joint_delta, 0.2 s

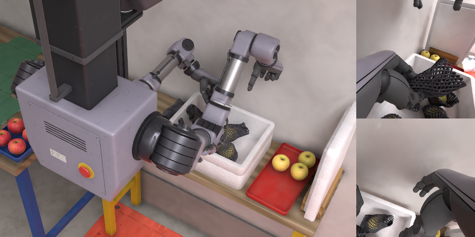R joints 47 -9 94 -5 -109 12, 616 -196 324, -10 17 -98, 99 -11 -12, 81, tips 15 -1 124, 25 94 126, 5 95 125, -11 40 66, -27 38 60. L joints 45 -16 60 42 -94 -14, 576 -58 182, -52 -46 -72, -67 74 2, 5, tips 15 -35 125, 21 -56 125, 5 -55 125, -11 -41 64, -27 -38 58. Torso joints 518. Base. Camera -654 -622 1376, 63 36 -69, 52 -85 3

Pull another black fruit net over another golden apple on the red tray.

R500500500500500500501t500500500i500500500m500500500r500500500l500500499 L495504483547537568499t500500500i500500500m500500500r500500500l500500499
